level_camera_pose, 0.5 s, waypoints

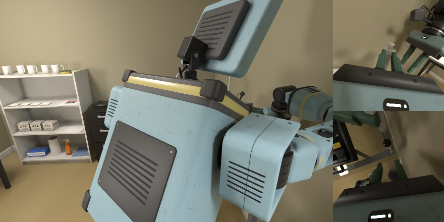R 514 407 828, 4 94 34, 99 0 -12, 34. L 528 354 920, 83 0 -55, -55 1 -83, 16. Base. Camera 621, -1 34 94, 100 3 0
R629602457504594534599500488034 L632588480583500445445501417016 B500500500

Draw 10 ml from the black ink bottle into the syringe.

R629602457503594534600500490034 L632589479583501445445501417000
